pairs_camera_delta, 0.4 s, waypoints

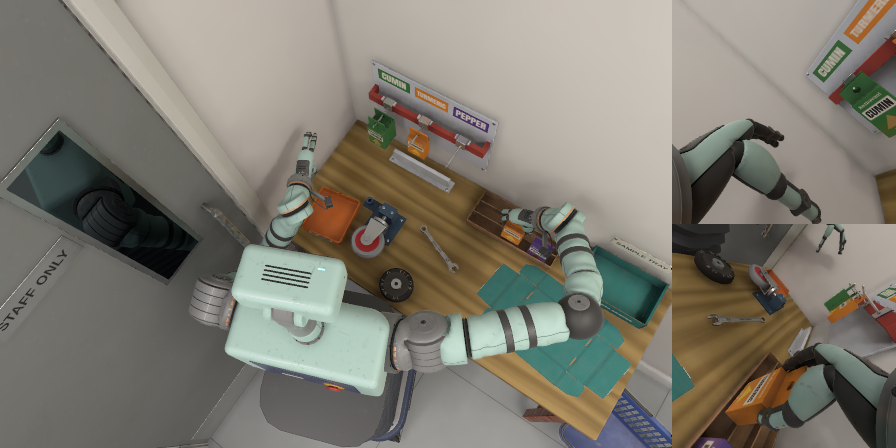R 491 7 1468, 18 29 94, -81 -50 31, 51, tips 13 7 104, 17 70 106, 3 70 105. L -61 -191 1459, 17 -35 92, 2 94 35, 81, tips 13 10 103, 18 -89 104, 3 -90 105. Base. Camera 2406, -15 -34 -93

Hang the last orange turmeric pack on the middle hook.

R: position x=-40 y=-5 z=-41 rotation rx=+0.1 ry=-0.2 rz=+0.0 grip=-15 thumb thumb_x=+0 thumb_y=+12 thumb_z=-1 index index_x=+0 index_y=-9 index_z=+0 middle middle_x=+0 middle_y=-4 middle_z=-1 | L: position x=-1 y=+0 z=+0 rotation rx=-0.3 ry=+0.2 rz=+0.4 index index_x=+0 index_y=+0 index_z=+0 middle middle_x=+0 middle_y=+0 middle_z=+0 | base forward=+1 left=+0 turn_left=+0.0
